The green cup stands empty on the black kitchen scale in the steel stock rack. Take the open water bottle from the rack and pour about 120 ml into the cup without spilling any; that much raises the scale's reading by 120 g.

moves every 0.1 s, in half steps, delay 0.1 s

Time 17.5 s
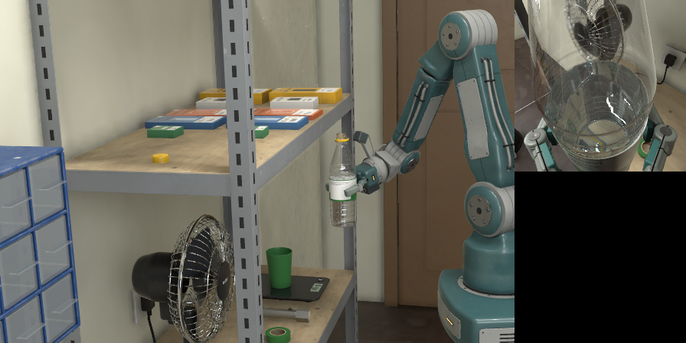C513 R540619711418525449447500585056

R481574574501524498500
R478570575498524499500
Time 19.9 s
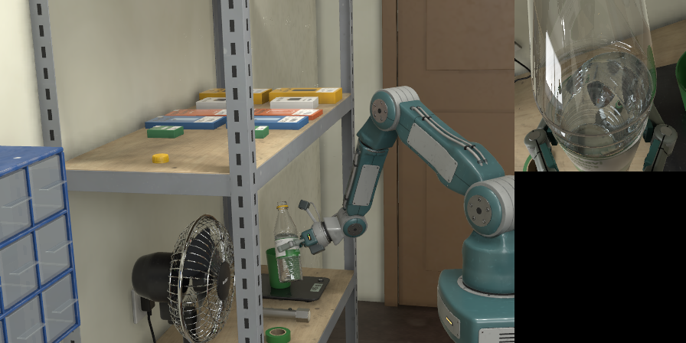C513 R509675776407538504520540590057

R501494496
hold
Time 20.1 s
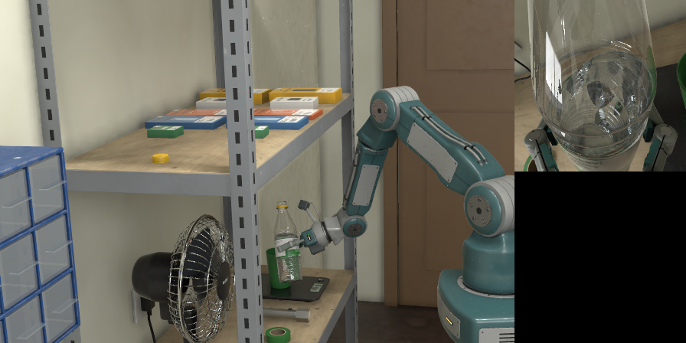C513 R509675776407538504520540590057

R501494498
hold
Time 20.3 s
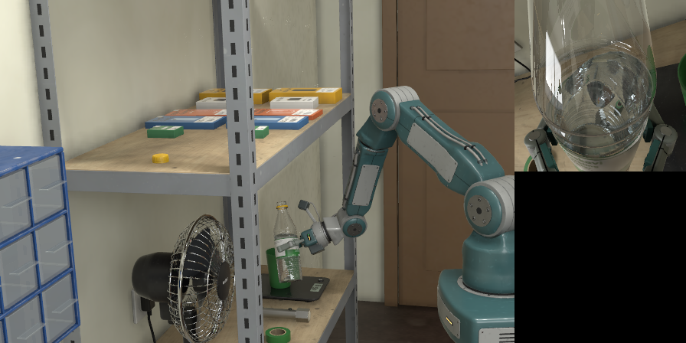C513 R509675776407538504520540590057

hold
R499498497493500500500
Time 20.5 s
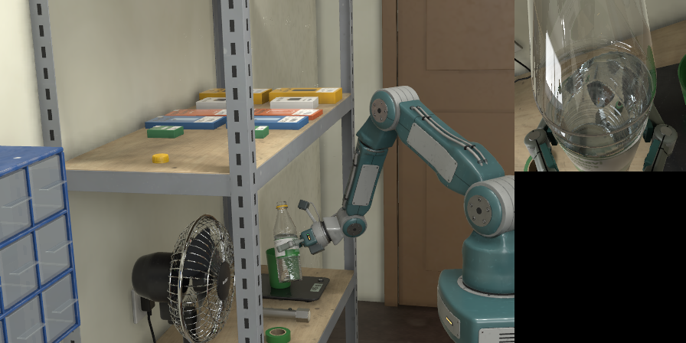C513 R508674776407538504520540590057

R498504496484500499500
R499510497475500495500
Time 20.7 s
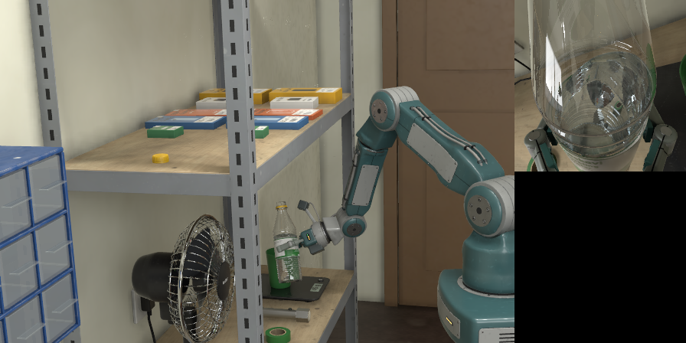C513 R508675776407538502520543588057

R502516497467500495500
R505516493467500495500
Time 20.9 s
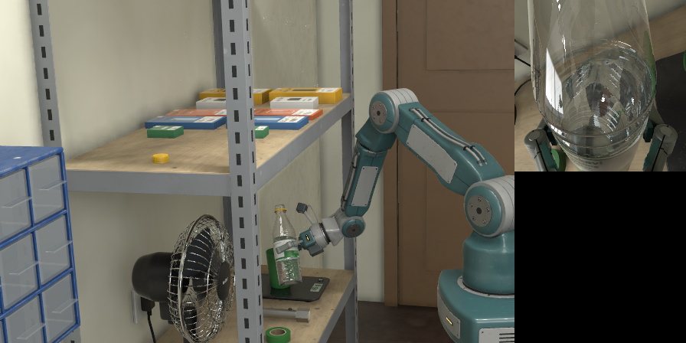C513 R508677776408540498521552583057

R504516491467500495500
R502514489466500493500
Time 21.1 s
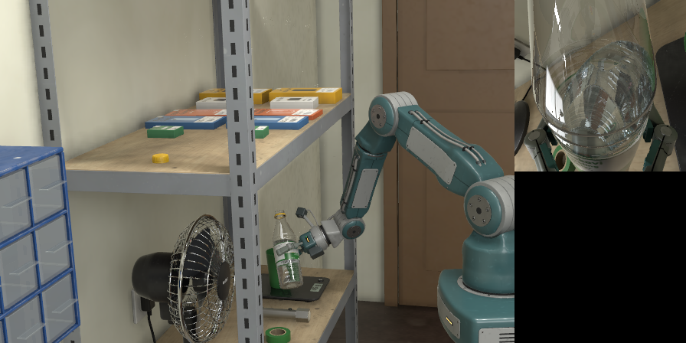C513 R508679775409541493522561576057

R503512488465500495500
R505510486466500496500
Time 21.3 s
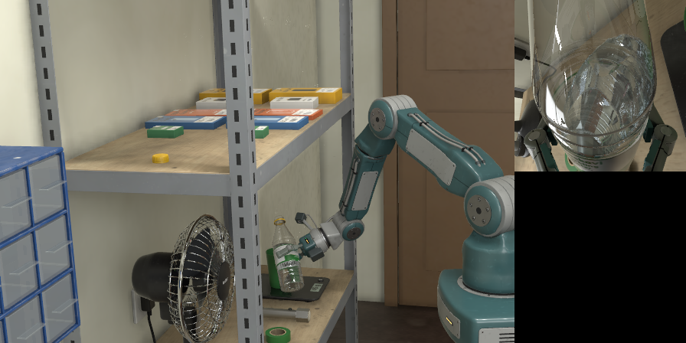C513 R508681774410542489523568569057

R504510483467500495500
R504506481466500493500
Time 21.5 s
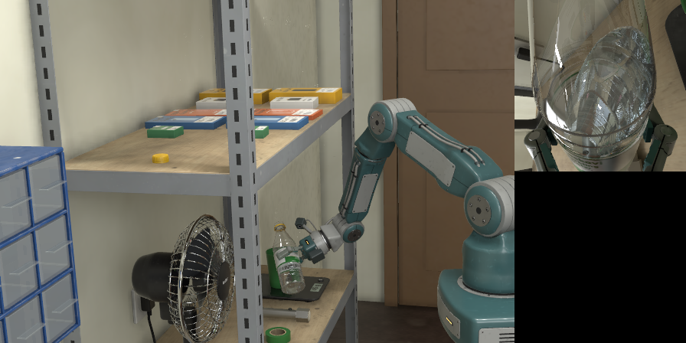C513 R509683772411542482525578557057

R504506481465500495500
R505504482466500496500
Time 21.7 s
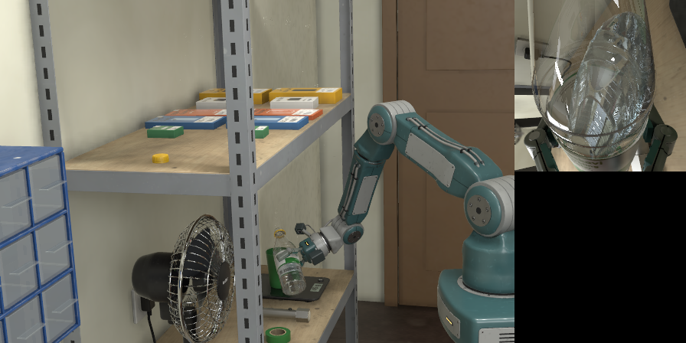C513 R509684770412541477527584546057

R505502482467500495500
R505492486472500495500
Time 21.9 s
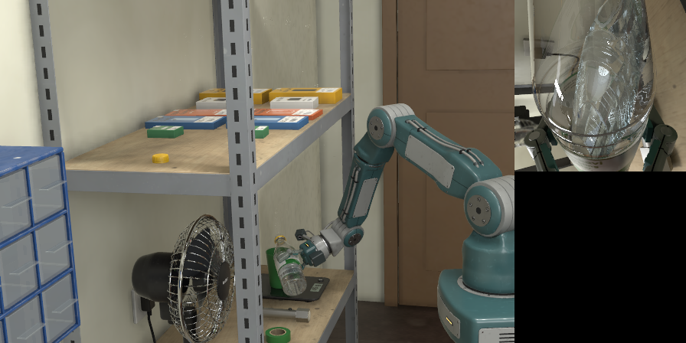C513 R509685768413539471529589535057

R503482492478500497500
R502478497482500498500
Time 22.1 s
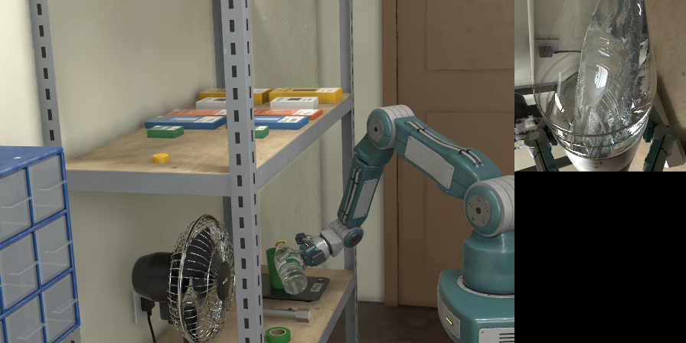C513 R509685767413538468530591528057

R502480497485500497500
R502484497487500498500
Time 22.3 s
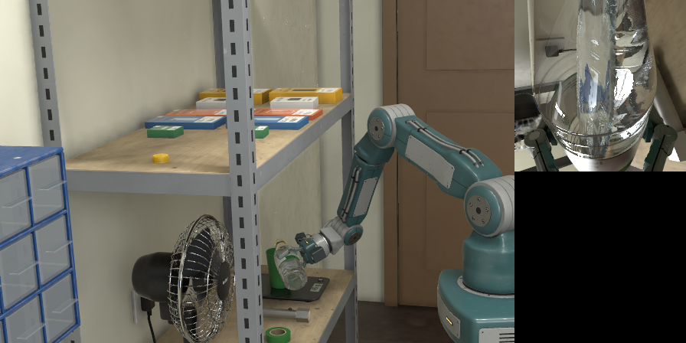C513 R509683767414537465531593520057

R502486497491500499500
R501488498493500500500
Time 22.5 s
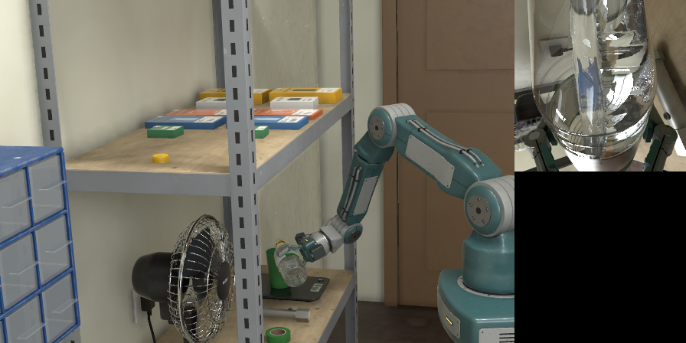C513 R509681767414536463532593516057

R501488498
R503492499497500501500
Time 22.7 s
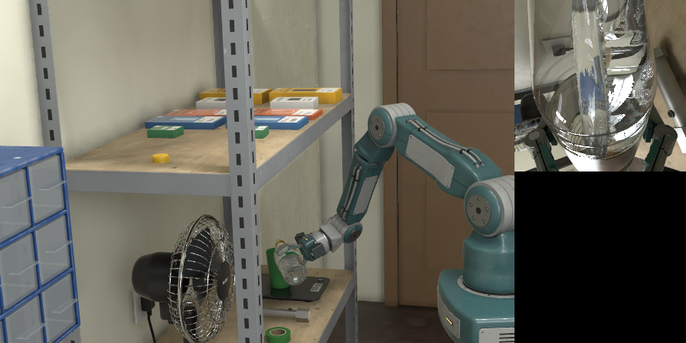C513 R509681767414535462532594514057

hold
R501494498498500499500
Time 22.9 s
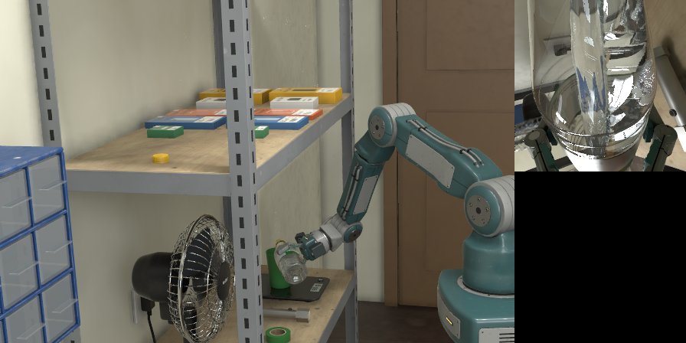C513 R509680767414535462532594513057

hold
R501494498
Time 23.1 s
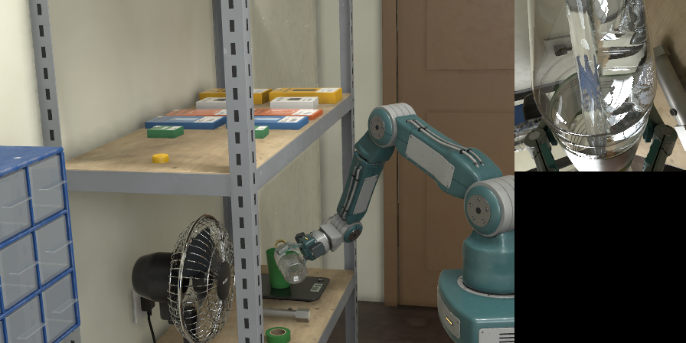C513 R509680767414535462533594512057

R503494499
R503492499497500501500
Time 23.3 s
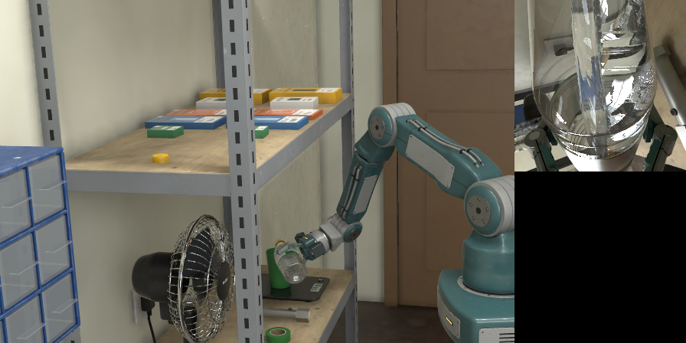C513 R509680767414535462533594512057

hold
hold
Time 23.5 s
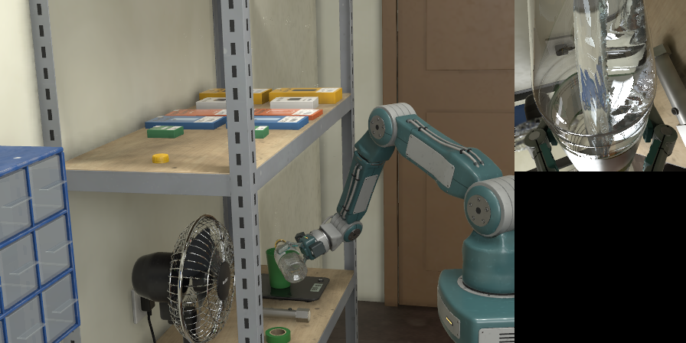C513 R509680767414534462533594511057

hold
R501494498
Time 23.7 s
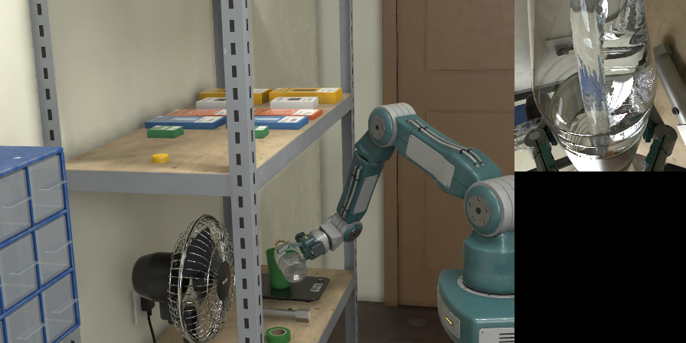C513 R509680767414534462533594511057

hold
R501494498498500499500
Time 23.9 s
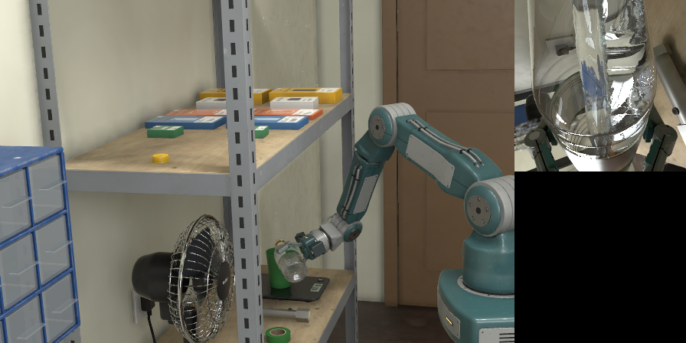C513 R509680767414534462533594511057

hold
R501494498
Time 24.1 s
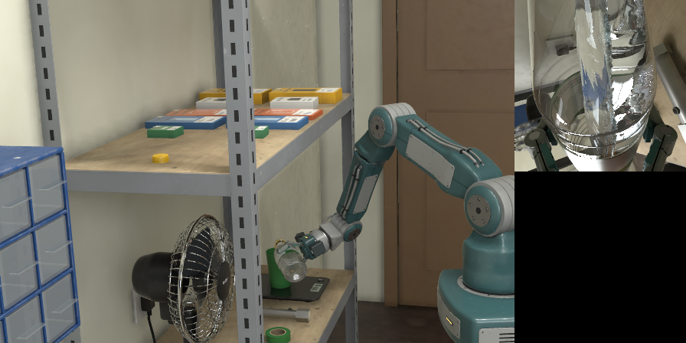C513 R509680767414534461533594510057

hold
hold
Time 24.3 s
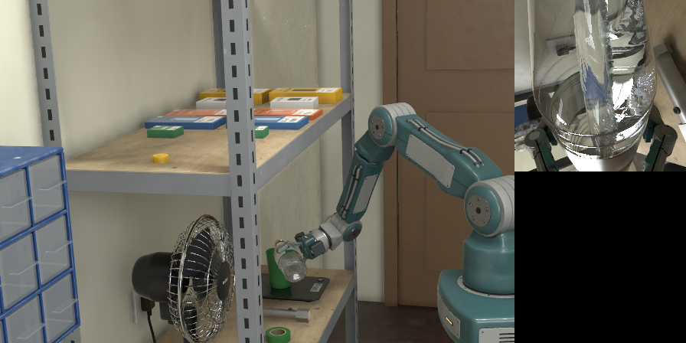C513 R509680767414534461533594510057

hold
R504494498497500501500
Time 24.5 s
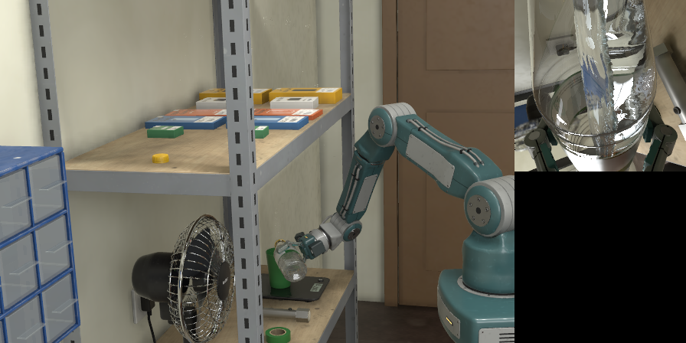C513 R509679767414534461533594510057

R503492499
hold
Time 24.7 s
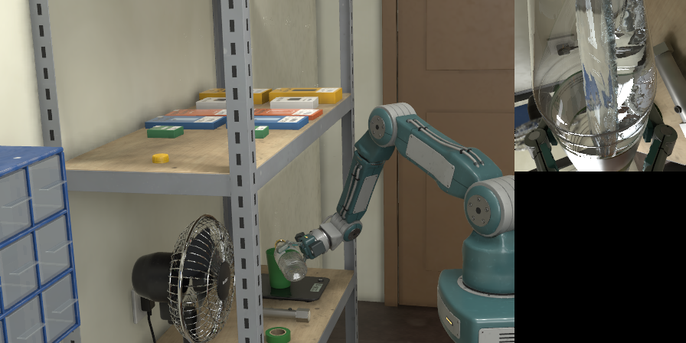C513 R510679767414534461533594509057

R501494498
R502494497498500499500
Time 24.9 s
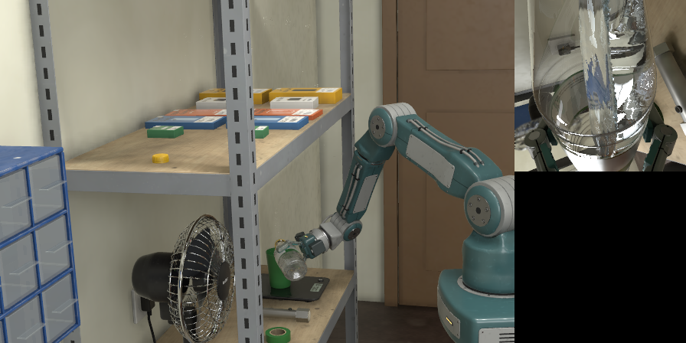C513 R509679767414534461533594509057

hold
R501494498
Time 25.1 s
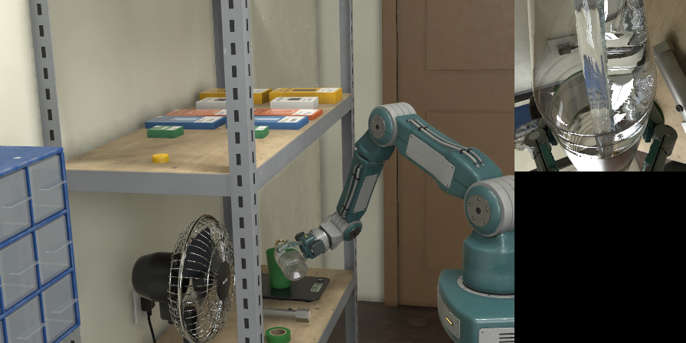C513 R509679767415534461533594508057

hold
R501494498499500502500
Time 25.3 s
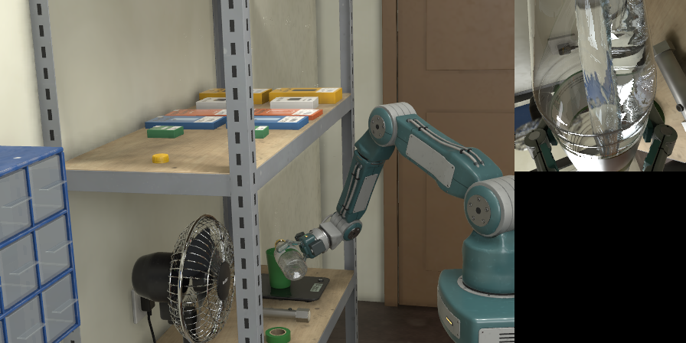C513 R509679767415534461534594508057

hold
hold
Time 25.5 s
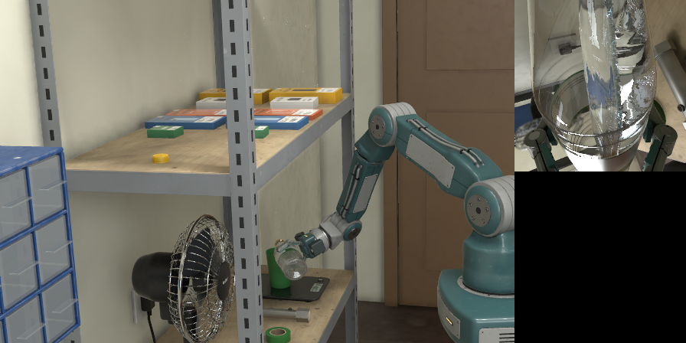C513 R509679767414533460533594508057

hold
hold
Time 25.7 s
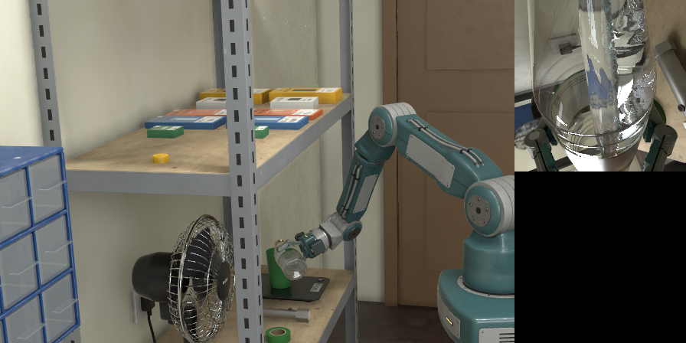C513 R509679767414533460533594508057

hold
R503498499
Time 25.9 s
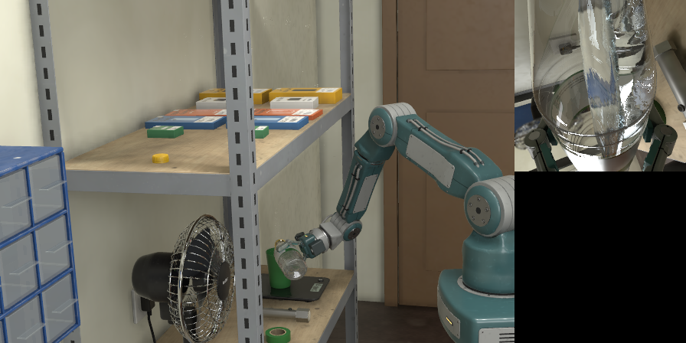C513 R509679767414533460533594508057

hold
hold
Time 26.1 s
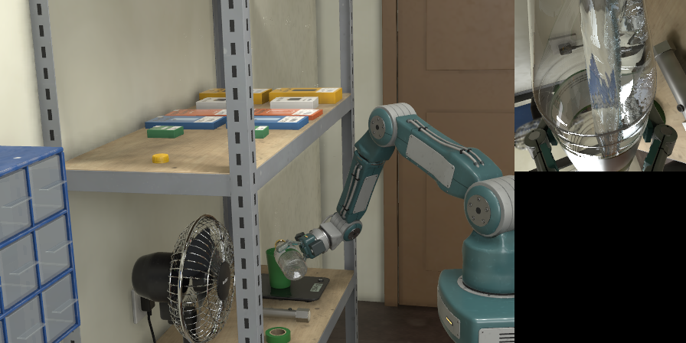C513 R509679767414533460533594508057

hold
hold
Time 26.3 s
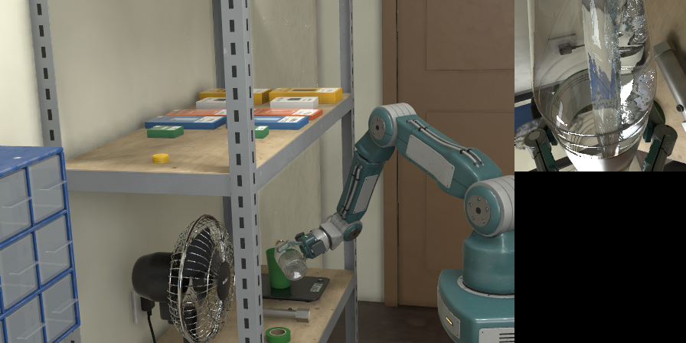C513 R509679767414533460533594508057

R502496497503500499500
R501504498510500500500
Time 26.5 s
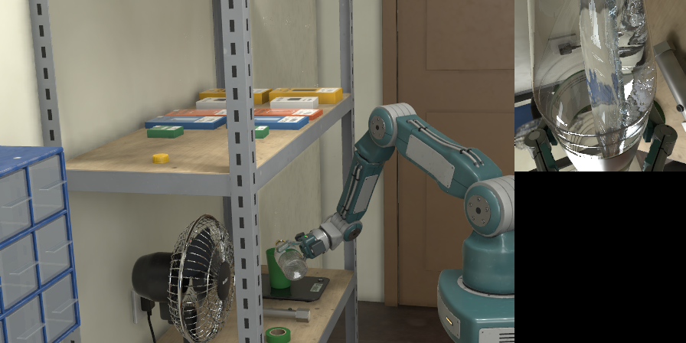C513 R510679767414533460533594508057

R501514498518500502500
R502522501528500505500
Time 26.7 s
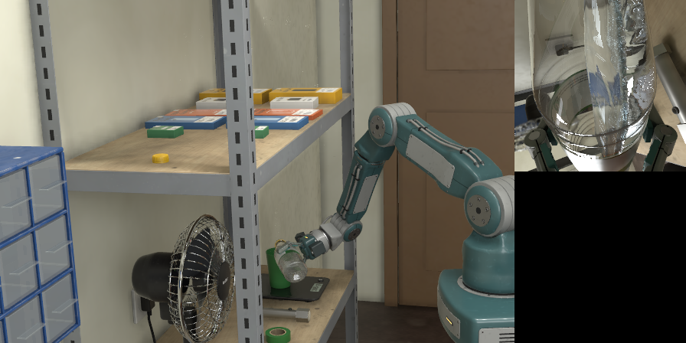C513 R509680767414535462533594512057

R502526504533500505500
R502514508535500505500
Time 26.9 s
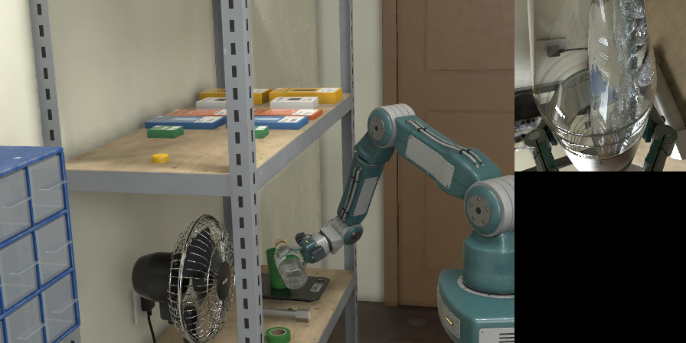C513 R509683767414537466531592523057

R498500513535500505500
R499490516534500507500
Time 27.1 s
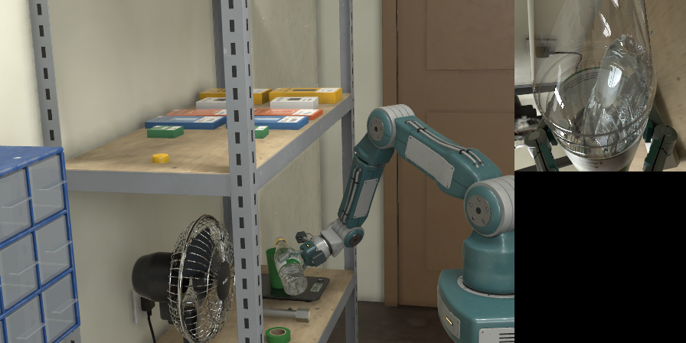C513 R509685769413540471529589535057

R499486516534500507500
R499482516535502505500
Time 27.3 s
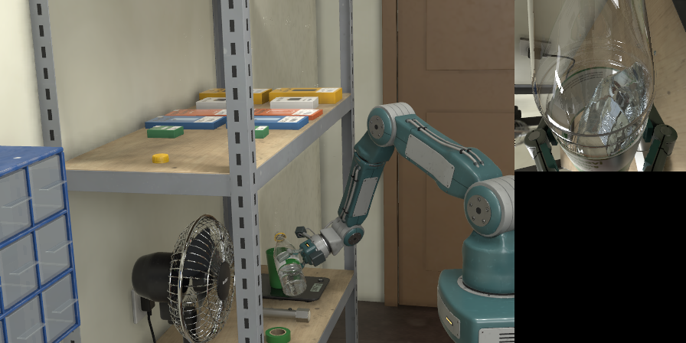C513 R509684770412541477526584547057

R500480514534500504500
R499480512535500505500
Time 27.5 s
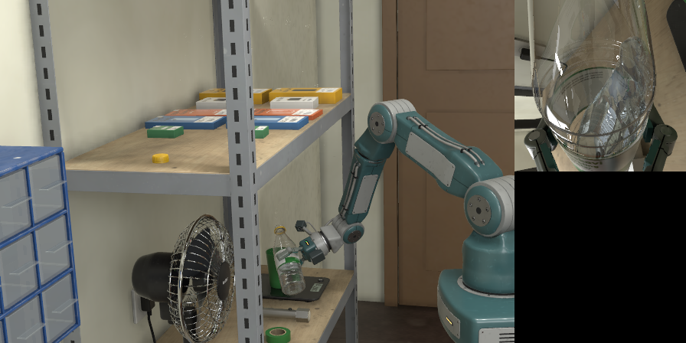C513 R509683772411542483525578558057

R499478512534500507500
R499478509534500507500
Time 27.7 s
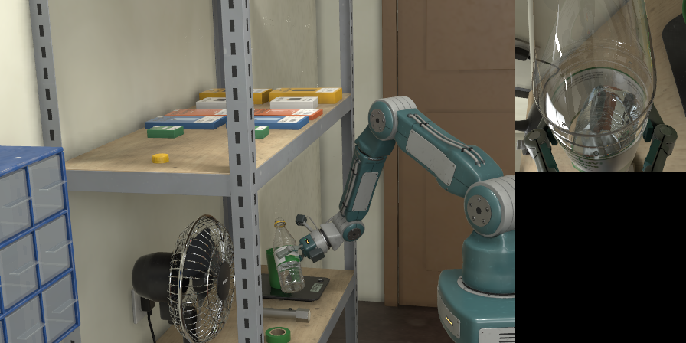C513 R508681774410542488524570568057

R501476506534500507500
R501474503535500505500
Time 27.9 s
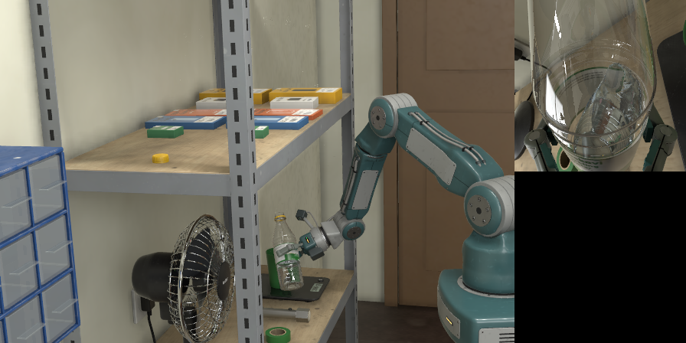C513 R508679775409541494522561576057

R502474501534500504500
R502476501527500504500
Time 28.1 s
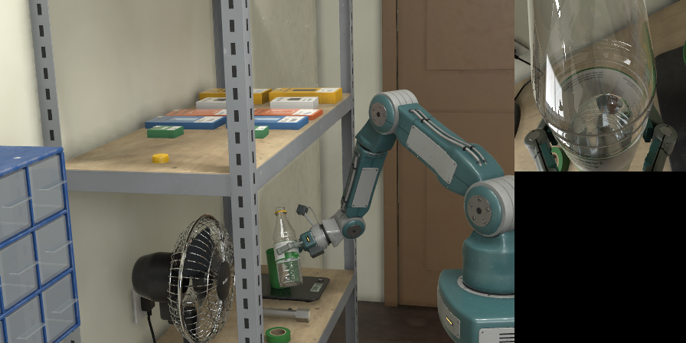C513 R508677775408540499521550584056

R503480499519500504500
R501488498511500502500
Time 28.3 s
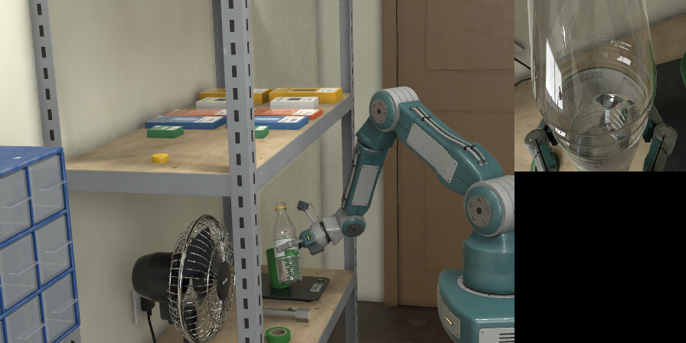C513 R508675776408538503520543588056

hold
hold
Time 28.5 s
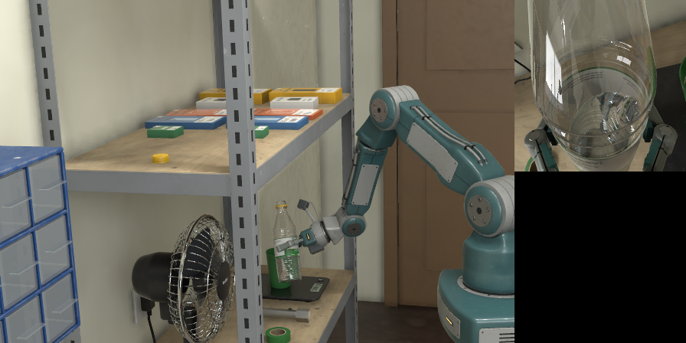C513 R508674776407538504520540589056

hold
hold
